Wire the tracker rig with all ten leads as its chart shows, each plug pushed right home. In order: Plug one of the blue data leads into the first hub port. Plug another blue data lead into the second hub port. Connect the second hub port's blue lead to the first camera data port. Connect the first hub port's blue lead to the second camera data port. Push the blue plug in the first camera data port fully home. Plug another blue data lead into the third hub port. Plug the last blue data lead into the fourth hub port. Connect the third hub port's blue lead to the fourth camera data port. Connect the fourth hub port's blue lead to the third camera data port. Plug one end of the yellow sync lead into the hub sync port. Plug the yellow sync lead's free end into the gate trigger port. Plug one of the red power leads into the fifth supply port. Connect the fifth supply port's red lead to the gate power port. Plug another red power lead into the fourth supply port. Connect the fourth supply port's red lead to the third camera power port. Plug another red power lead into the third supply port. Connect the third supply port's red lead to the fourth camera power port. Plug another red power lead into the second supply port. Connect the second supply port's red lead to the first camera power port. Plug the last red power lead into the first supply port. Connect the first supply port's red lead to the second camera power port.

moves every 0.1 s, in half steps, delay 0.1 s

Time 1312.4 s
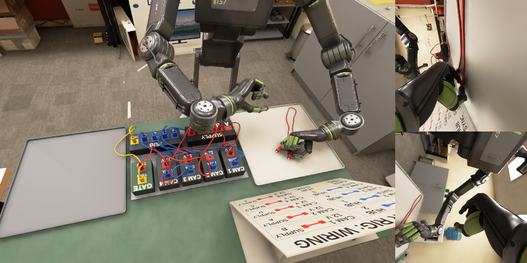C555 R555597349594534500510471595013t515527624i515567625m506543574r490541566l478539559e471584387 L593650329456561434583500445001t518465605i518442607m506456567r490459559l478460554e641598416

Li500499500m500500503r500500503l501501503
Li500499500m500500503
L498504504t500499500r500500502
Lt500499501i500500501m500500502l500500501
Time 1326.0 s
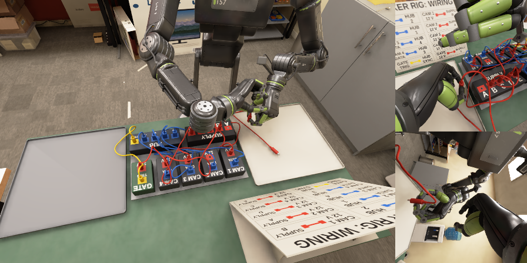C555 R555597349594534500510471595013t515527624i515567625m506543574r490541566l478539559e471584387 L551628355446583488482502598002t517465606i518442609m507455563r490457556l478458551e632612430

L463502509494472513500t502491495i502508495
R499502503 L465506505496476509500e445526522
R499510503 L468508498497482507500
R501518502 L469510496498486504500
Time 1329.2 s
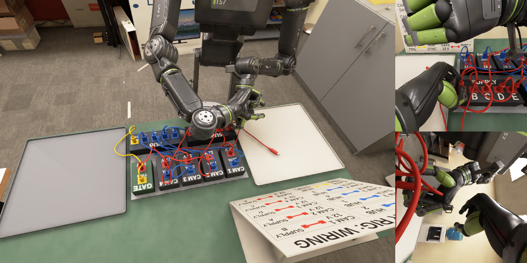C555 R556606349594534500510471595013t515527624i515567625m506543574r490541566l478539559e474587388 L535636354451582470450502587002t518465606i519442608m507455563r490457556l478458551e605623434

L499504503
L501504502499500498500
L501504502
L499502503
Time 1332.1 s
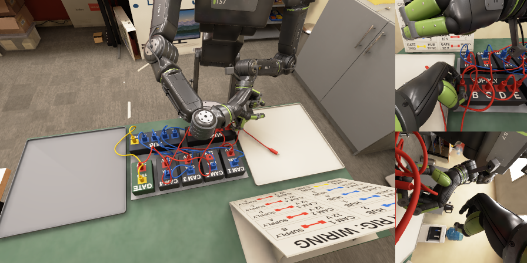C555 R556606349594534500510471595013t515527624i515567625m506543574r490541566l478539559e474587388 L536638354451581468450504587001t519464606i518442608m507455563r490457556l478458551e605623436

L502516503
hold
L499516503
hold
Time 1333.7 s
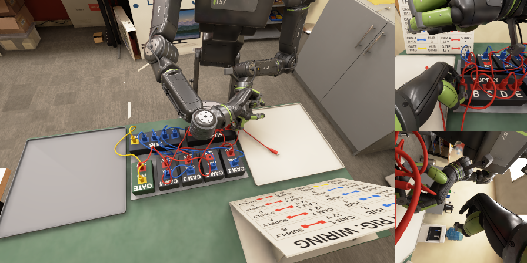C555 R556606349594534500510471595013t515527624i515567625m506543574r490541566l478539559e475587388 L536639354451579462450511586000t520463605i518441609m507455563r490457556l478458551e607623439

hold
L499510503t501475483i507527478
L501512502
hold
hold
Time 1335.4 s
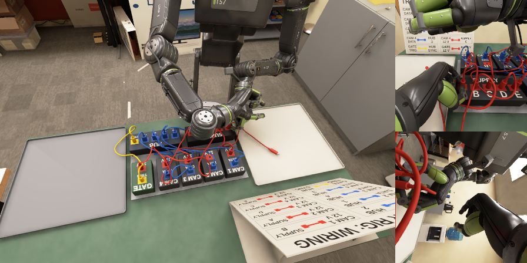C555 R556606349594534500510471595013t515527624i515567625m506543574r490541566l478539559e474587388 L536639354451578462450511586003t519465606i518439609m507455563r490457556l478458551e607623439

L512492509t498507501i499495499m500502507r500503504l500501503
L518488510t498504500i500498499m500502507r500502506l501502506
L525484510i500501499m499500506l500501504
L530480510r500500502e531492500
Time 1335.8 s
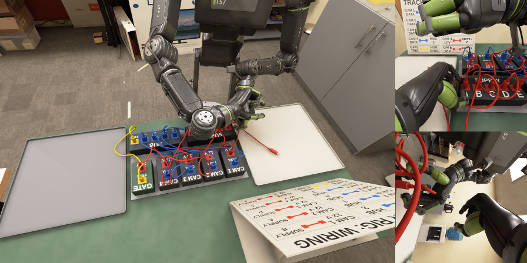C555 R556606349594534500510471595013t515527624i515567625m506543574r490541566l478539559e474587388 L539637356451578462450511586012t518472607i517433608m507457570r490460561l479460555e611623441

L539476509m500500503r500500502l500500502
L544474510r500500502
L550476516l500500502
L553478517r500500502
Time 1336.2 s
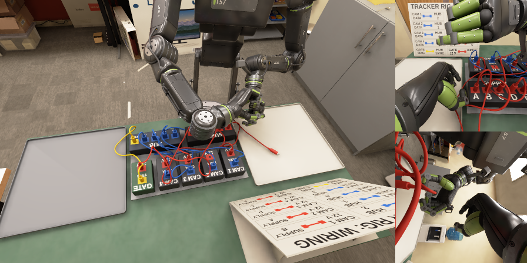C555 R556606349594534500510471595013t515527624i515567625m506543574r490541566l478539559e474587388 L547633358451578462450511586012t517472606i517434608m506457574r490460564l479460558e617621442

L542482514r500500502l500500501
L526486512
L511492507
Le509494495
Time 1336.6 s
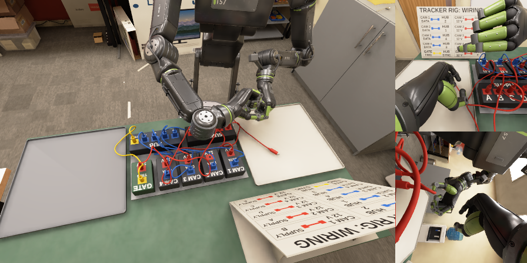C555 R556606349594534500510471595013t515527624i515567625m506543574r490541566l478539559e474587388 L556629361451578462450511586012t517472606i517434608m507457574r490460566l478460559e626617445

L498498501
hold
R498498501
R493496493499504503500 L503498498502504496500
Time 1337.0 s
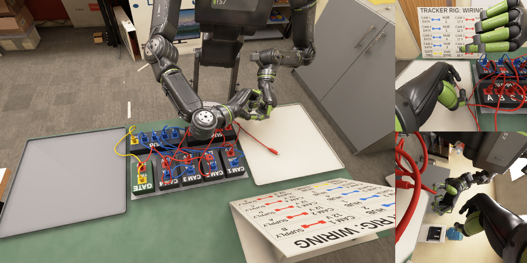C555 R556606349594534500510471595013t515527624i515567625m506543574r490541566l478539559e474587388 L556629361451578462450511586012t517472606i517434608m507457574r490460566l478460559e627617445

R487494480498510504500 L507498493504510491500
R480490460499518506500 L511500484507516484500
R472490447497522507500 L513500480509522480500
R469490439495526508500 L517498478510524478500
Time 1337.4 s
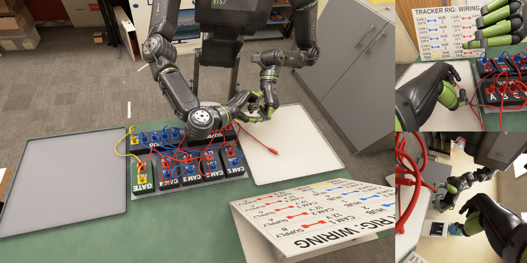C555 R554606344593536493518472594013t515527624i515567625m506543574r490541566l478539559e473586388 L558630359454583467457512590012t517472606i517434608m507457574r490460566l478460559e630615440

R468490437496528509500e480478491 L517498478511526477500
R469494439496528509500e482476490 L515500479509526476500
R469502439496526509500 L518500480507524477500
R470512441496526509500 L518498480506524475500
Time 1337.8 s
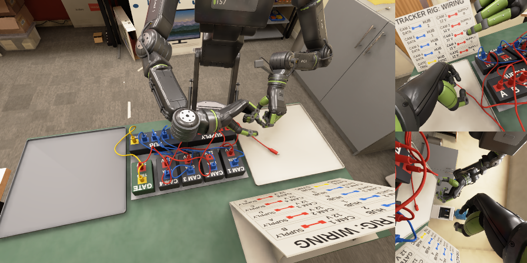C555 R547605327586542471541478589013t515527624i515567625m506543574r490541566l478539559e469580385 L563631354466593483480510597012t517472606i517434608m507457574r490460566l478460559e637607427

R472516440496528509500 L517498478506524475500
R473518441496526509500 L515500479505524474500
R474516446496524509500 L515500479503526475500
R479512459497520507500 L516500481501526476500
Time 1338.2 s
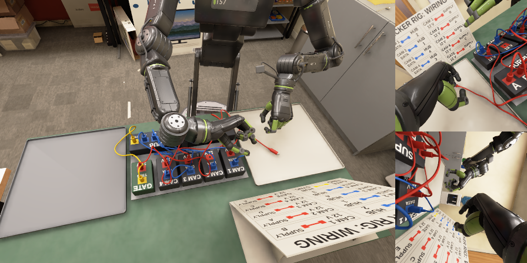C555 R541608314577546456557482581013t515527624i515567625m506543574r490541566l478539559e471578384 L567631350480598491497508600012t517472606i517434608m507457574r490460566l478460559e639603420

R486508473498512504500 L516498481500524474500
R493502488499506503500 L514500482500524474500
L516500481499524475500
L514500482497524476500
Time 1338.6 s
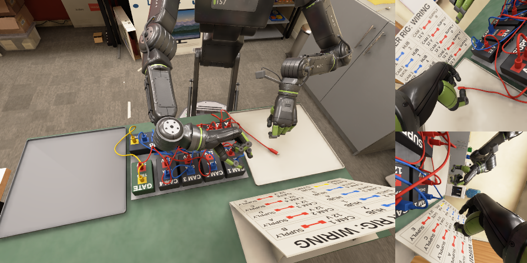C555 R538611306570548448565485575013t515527624i515567625m506543574r490541566l478539559e474575383 L571632345499600494518506598012t517472606i517434608m507457574r490460566l478460559e640598414

L514502482494522475500
L514502482494522475500
L516502483494524475500
L516502483491524475500
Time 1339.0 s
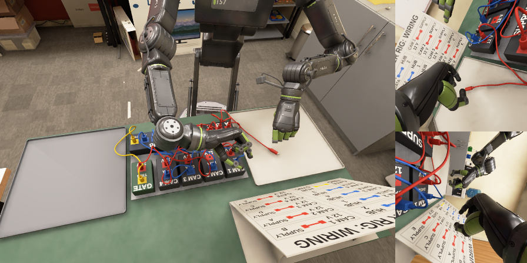C555 R538611306570549448565485574013t515527624i515567625m506543574r490541566l478539559e474576383 L575633340516598490536504593012t517472606i517434608m507457574r490460566l478460559e640594410

L516502483490522476500
L516502483491522477500
L514502484490522480500e509484492
L512500488492516484500
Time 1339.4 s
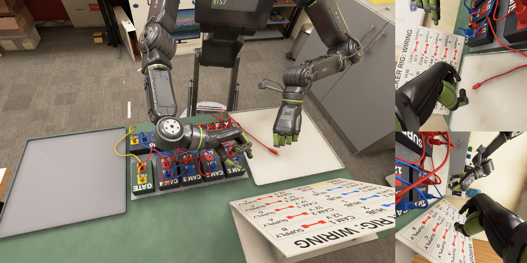C555 R538611306570549448565485574013t515527624i515567625m506543574r490541566l478539559e474576383 L580634335533592478554501584012t517472606i517434608m507457574r490460566l478460559e642591408

L509500495494510490500
L502498499497506495500
L499498503499502498500
hold
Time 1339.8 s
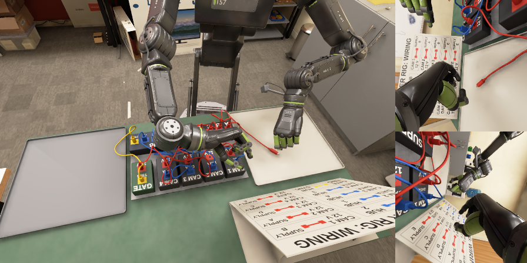C555 R538611306570549448565485574013t515527624i515567625m506543574r490541566l478539559e473576383 L582634333537589472560500580012t517472606i517434608m507457574r490460566l478460559e643590408

hold
L497504502497500495500t500499500i500501500
L495510503492500491500t500496499i500504499m500500499r500500498l501500499
L494520506488500484500t500499500i500501500m499500500r499500500l501500500
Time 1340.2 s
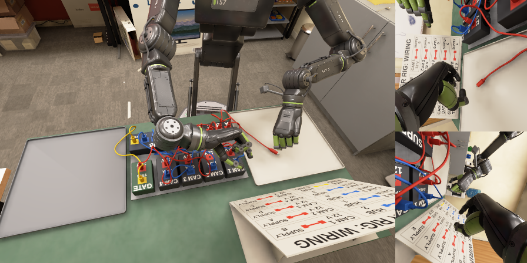C555 R538611306570549448565485574013t515527624i515567625m506543574r490541566l478539559e473576383 L582635333540587470560500580010t518471606i518435608m507457574r490460566l479460559e642591408

L494528506485500479500t500497499i500503499m500500499r500500499l500500499
L494532506483500476500t500501500i500501500m500500501r500500501l500500501
L493534507480502475500t500498499i500503499m500500499r500500499l500500499
L493534507480502475500t500500501i500499501m500500501r500500501l500500501
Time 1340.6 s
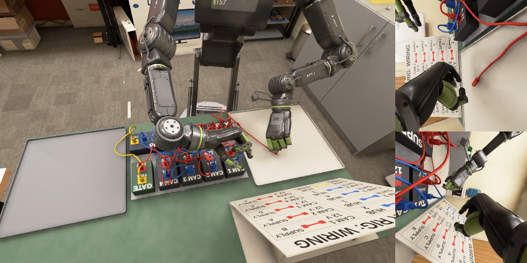C555 R538611306570549448565485574013t515527624i515567625m506543574r490541566l478539559e473576383 L581641334552576461560500580007t517470606i518437607m506457573r490460565l479460559e638595409

L494532506481500477500t500500501
L496528505487500482500
L496524505493500488500
L498518504
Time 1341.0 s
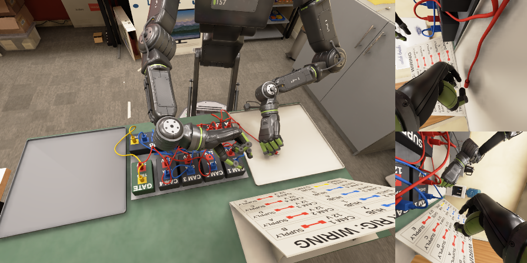C555 R538611306570549448565485574013t515527624i515567625m506543574r490541566l478539559e473576383 L581648334563561453560500580008t517469606i518436608m506457574r490460566l478460560e632602410

L498514501
L500510500
L499506503
hold
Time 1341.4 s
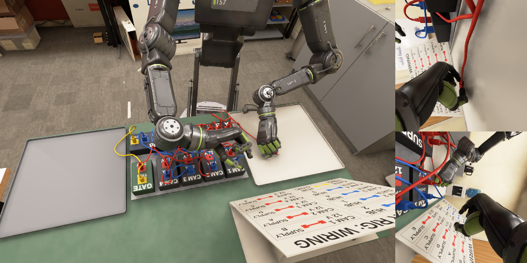C555 R538611306570549448565485574013t515527624i515567625m506543574r490541566l478539559e473576383 L581651334563561453560500580008t517469606i518436608m506457574r490460566l478460560e631603411

hold
Lt500495500i500505500
hold
L500496500i500505500
Li501506500
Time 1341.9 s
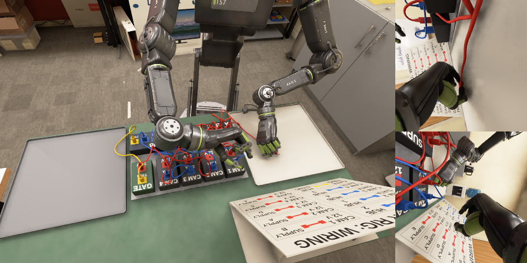C555 R538611306570549448565485574013t515527624i515567625m506543574r490541566l478539559e473576383 L581651334563561453560500580002t517465607i518440608m506457574r490460566l478460560e631603411

Lt500502499i500502498
Lt501499498i501503497m500499498r500500498l501500498
Li501503497m500500497r500500497
Lt501496498i501504499m500500497l501500497
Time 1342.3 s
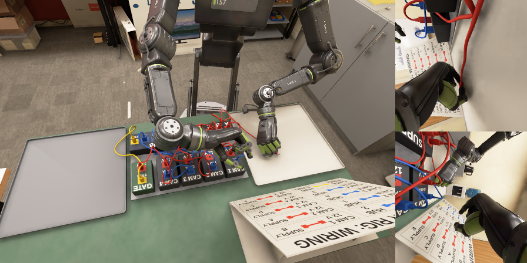C555 R538611306570549448565485574013t515527624i515567625m506543574r490541566l478539559e473576383 L581651334563561453560500580002t518467606i518442607m506456573r490460565l479460559e631603411

Lm500500497r500500497
Lt500496499m500500497r500500497l500500498
Lt500495498i500505498m500500497r500500497l500500498
Lm500500497r500500497l500500498
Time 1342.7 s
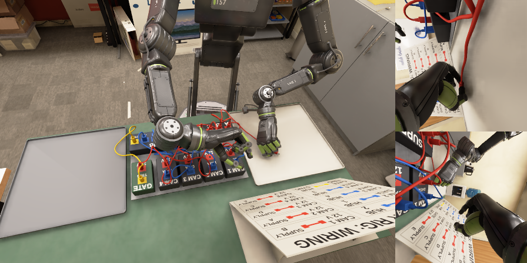C555 R538611306570549448565485574013t515527624i515567625m506543574r490541566l478539559e473576383 L581651334563561453560500580002t518466606i519442608m506457569r490460561l479460555e631603411

Lm500500497r500500497l500499498
Lt500493497i501506497m500500497l500499498
Lt501490495i502509495m500500497r500499498l500499498
Lt501489495i502510495m500499498l500499498
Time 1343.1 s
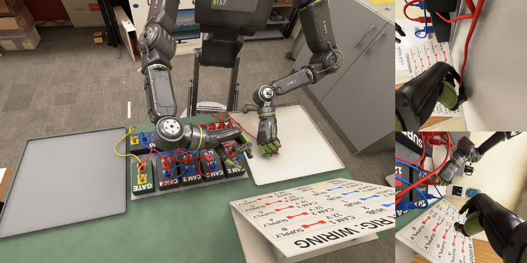C555 R538611306570549448565485574013t515527624i515567625m506543574r490541566l478539559e473576383 L581651334563561453560500580001t518466606i518442608m507456565r490460558l479459553e631603411

Lm500499498r500499499
Li502511494m500499499r499499499
Lt501489494
Lt501488494r500499499
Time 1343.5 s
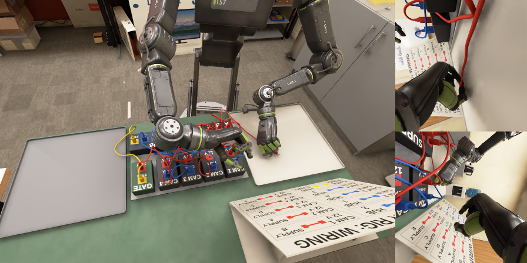C555 R538611306570549448565485574013t515527624i515567625m506543574r490541566l478539559e473576383 L581651334563561453560500580002t518466606i519442608m507455563r490459557l478459552e631603411

Lt501486493i502513492r500499499
Lt502482490i503517489
Lt502482489r500499499
Lt502482489i502518488
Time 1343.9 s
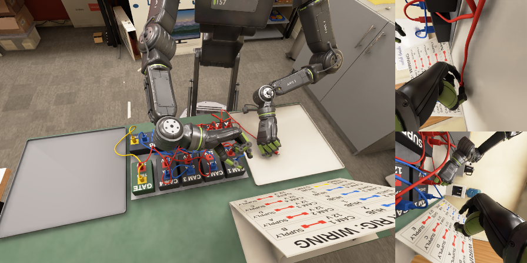C555 R538611306570549448565485574013t515527624i515567625m506543574r490541566l478539559e473576383 L581651334563561453560500580001t518465606i519442609m507455563r490458556l478459551e631603411

L499494503
L499474503
L498456501e510484489
L498466501
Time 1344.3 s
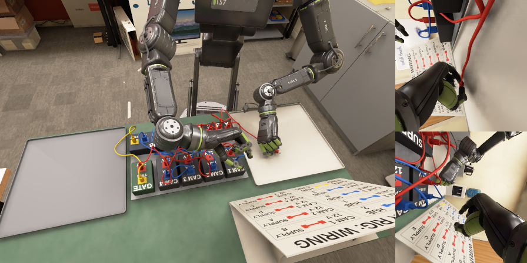C555 R538611306570549448565485574013t515527624i515567625m506543574r490541566l478539559e474576383 L581646334563561452560500580001t518465606i519442609m507455563r490457556l478459551e632601410

L499486503499500498500
hold
hold
L499488498502496503500
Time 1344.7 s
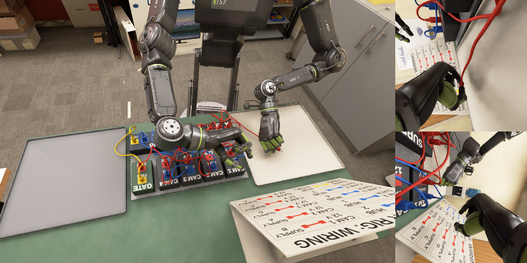C555 R538611306570549448565485574013t515527624i515567625m506543574r490541566l478539559e474576383 L581645334564561452560500580001t518465606i519442609m507455563r490457556l478459551e633601410

L500478496505492509500
L499464494509486515500
L497456495512480519500
L491460496512476523500
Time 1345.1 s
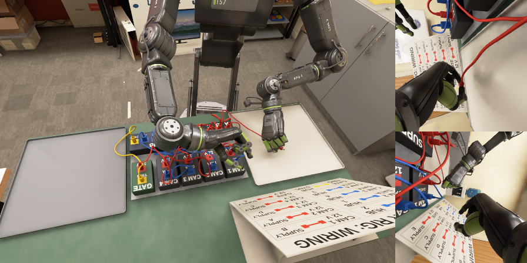C555 R538611306570549448565485574013t515527624i515567625m506543574r490541566l478539559e474576383 L581639333561570463552500585001t518465606i519442609m507455563r490457556l478459551e632600407

L488468496512476523500
L488472496512476523500
L486474497510476524500
L486476497509476525500
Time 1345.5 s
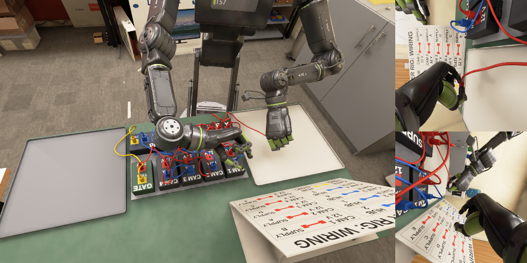C555 R538611306570549448565485574013t515527624i515567625m506543574r490541566l478539559e474576383 L578633333552583480535501594001t518465606i519442609m507455563r490457556l478459551e627600404

L487478498506476525500
L489478497506476525500e483500487
L487476498506476525500
L487474498504476526500
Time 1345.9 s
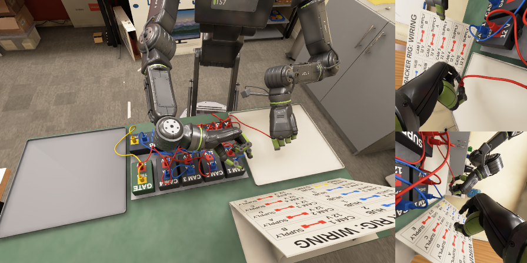C555 R538611306570549448565485574013t515527624i515567625m506543574r490541566l478539559e473576383 L575630332540591491520501598001t518465606i519442609m507455563r490457556l478459551e624601402

L487478498502476527500
L487480498501476528500
L485480498500476526500
L482482497500476526500
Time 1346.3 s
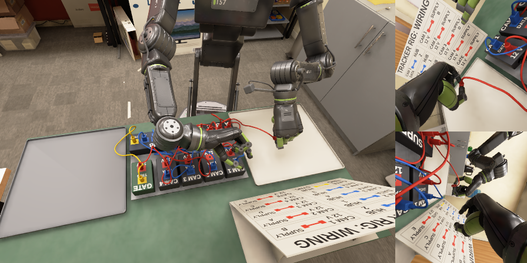C555 R538611306570549448565485574013t515527624i515567625m506543574r490541566l478539559e473576383 L571625332518598499499502600001t518465606i519442609m507455563r490457556l478459551e620603402

L479486497497476525500
L476488496495476526500
L475488497495476526500
L475488497494476525500
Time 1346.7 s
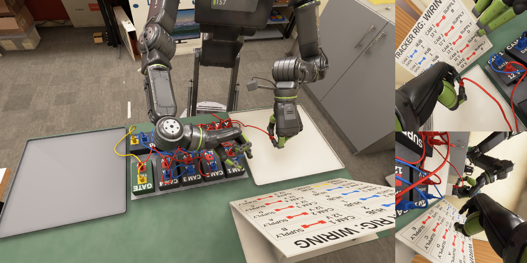C555 R538611306570549448565485574013t515527624i515567625m506543574r490541566l478539559e473576383 L566623331500600498483502598001t518465606i519442609m507455563r490457556l478459551e616605402

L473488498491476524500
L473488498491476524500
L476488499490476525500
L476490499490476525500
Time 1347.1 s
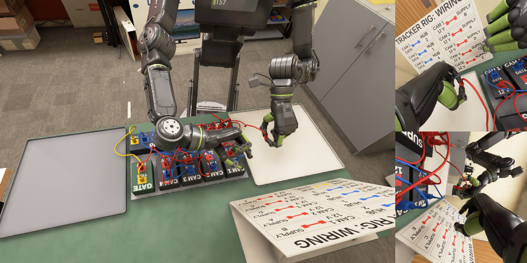C555 R538611306570549448565485574013t515527624i515567625m506543574r490541566l478539559e473576383 L559620329480597489462502592001t518465606i519442609m507455563r490457556l478459551e609610405

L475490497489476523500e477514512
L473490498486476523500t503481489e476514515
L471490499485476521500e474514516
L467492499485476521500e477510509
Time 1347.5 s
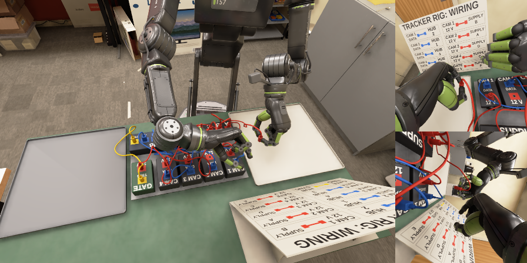C555 R538611306570549448565485574013t515527624i515567625m506543574r490541566l478539559e474576383 L553618328468592477447503585000t518463606i519445607m507455563r490457556l478459551e605612407

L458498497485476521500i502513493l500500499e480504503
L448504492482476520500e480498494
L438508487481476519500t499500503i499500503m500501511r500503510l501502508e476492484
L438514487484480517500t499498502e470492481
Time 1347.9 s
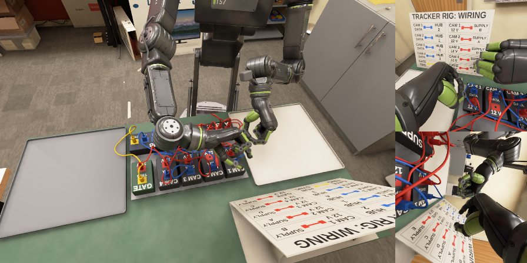C555 R538611306570549448565485574013t515527624i515567625m506543574r490541566l478539559e474575383 L543618326460582460432503573000t518459605i520450606m507455563r490457556l478459551e600613408

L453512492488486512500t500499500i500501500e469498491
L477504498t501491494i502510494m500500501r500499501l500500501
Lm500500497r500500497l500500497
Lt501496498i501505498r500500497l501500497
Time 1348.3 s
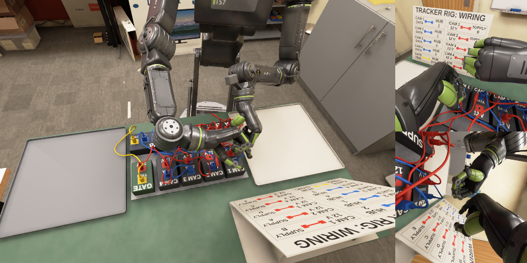C555 R538611306570549448565485574013t515527624i515567625m506543574r490541566l478539559e474576383 L535620323458577451426503567000t517459606i520449607m507457573r490460565l479461558e594613406

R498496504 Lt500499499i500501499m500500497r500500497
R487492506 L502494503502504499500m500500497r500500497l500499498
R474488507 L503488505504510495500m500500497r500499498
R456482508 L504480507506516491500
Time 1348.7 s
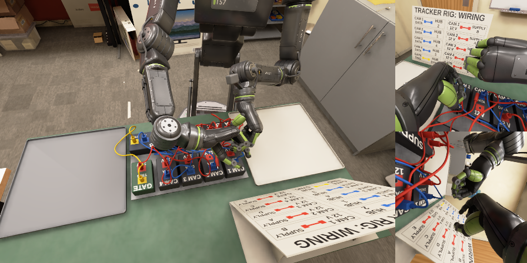C555 R536610307570549448565486574013t515527624i515567625m506543574r490541566l478539559e472576383 L535620323458577453428503569000t517460606i519449607m507457569r490460561l479460555e595612406

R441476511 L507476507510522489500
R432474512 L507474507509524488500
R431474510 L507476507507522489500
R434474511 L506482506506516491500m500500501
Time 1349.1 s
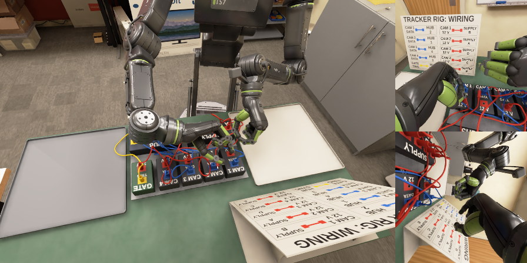C555 R520605308570549448565486574013t515527624i515567625m506543574r490541566l478539559e460576386 L536615325458584465441504581000t517460606i519449607m507457567r490459560l479460554e600609402

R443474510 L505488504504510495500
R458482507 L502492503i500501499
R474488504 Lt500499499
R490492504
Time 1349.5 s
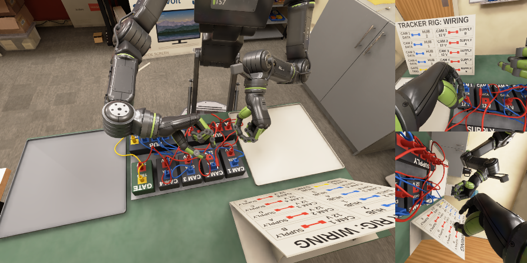C555 R511602309570549448565485574013t515527624i515567625m506543574r490541566l478539559e455575387 L537614326459586469445504583000t517460606i519449607m507457568r490459560l479460554e601608401

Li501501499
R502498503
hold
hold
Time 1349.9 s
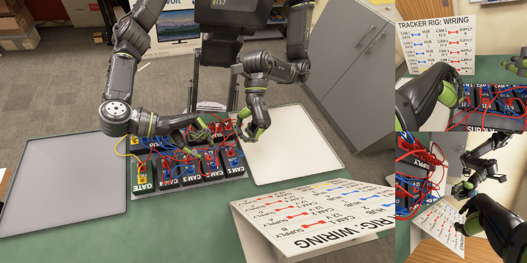C555 R510601309570549448565485574013t515527624i515567625m506543574r490541566l478539559e454575387 L537614326459586469445504583000t517460606i520448607m507457568r490459560l479460554e601608401

hold
R502498503 Li500502499
Lt501498499
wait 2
Lt500498500i500501501
Lt500503505i498494509
Lt499517515i495475518m500500502r500500501l500500501
Lt498538518i496455516m499500504r500500502l500500502
R502498503 Lt496545512i498457507m499500505r500502503l500501504
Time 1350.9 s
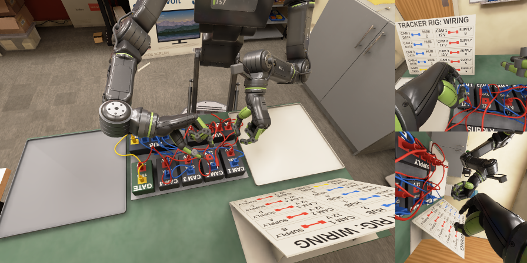C555 R510601309570549448565485574013t515527624i515567625m506543574r490541566l478539559e454575387 L537614326459586469445504583010t517470616i516433622m507457569r490459561l478460555e601608401

Lt500535503m500500504r500501503
Lt500517498i500488497l501501503
Lt501506498r500500502l500500501
R502496503 Lr500500502l500500501
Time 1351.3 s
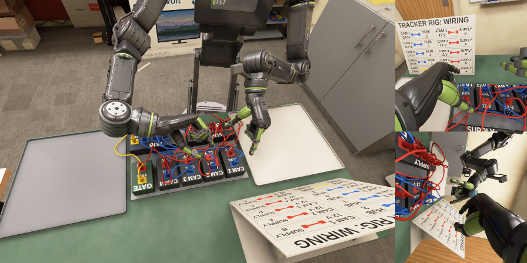C555 R510601309570549448565485574013t515527624i515567625m506543574r490541566l478539559e454575387 L537614326459586469445504583069t516510624i515396624m506457574r491460564l479461559e601608401

Lt499495501i500505501r500499502
L501498502501504497500t499483502i500518502
L500496500504510495500
L499496498505518490500t500487500i500513500
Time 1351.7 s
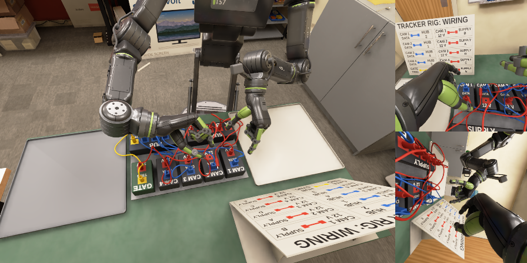C555 R510601309570549448565485574013t515527624i515567625m506543574r490541566l478539559e454575387 L537614326459587472448504585050t515498625i515410626m507457574r491460566l478461560e601607400

L498496497508524486500t500491500i500511500
L496494498507528484500t500489500i500511500e514474473
Re501492497 L496494498506530482500t500488500i500512500
L496494498506532482500t500490500i500512500
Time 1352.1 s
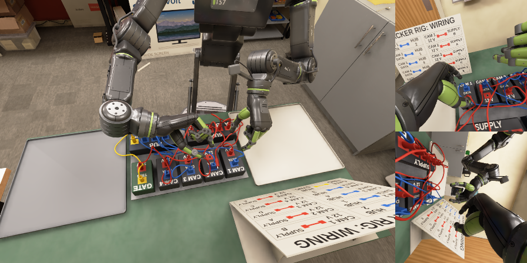C555 R510601309570549448565485574013t515527624i515567625m506543574r490541566l478539559e454575387 L536613325465592482464504593033t515488625i515421626m507457574r491460566l478461560e603604396

L495494496505532481500t500492500i500513500
L494494499503530482500t500491500i500511500
L494494499503530482500t500489500i500506500
L494494499502530480500t500497499i500504499
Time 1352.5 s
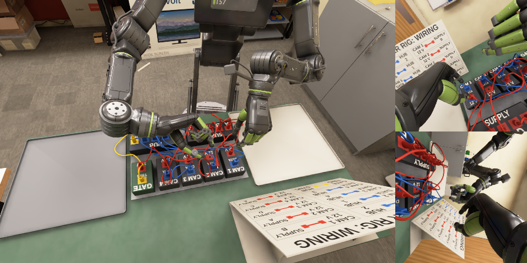C555 R510601309570549448565485574013t515527624i515567625m506543574r490541566l478539559e453574387 L535613325475597492488505599015t515476625i515436626m507457574r491460566l478461560e605598392

L494494499500530481500t501493498i501509498m500500498r499500498l501500499
L494496499498530482500t500499500i500502500m499500500r499500500l501500500
L494496499496530482500t501494499i501505499m500500499r500500499l500500499
L496496500496530482500t501490498i501507498m500500497r500500497l500500497
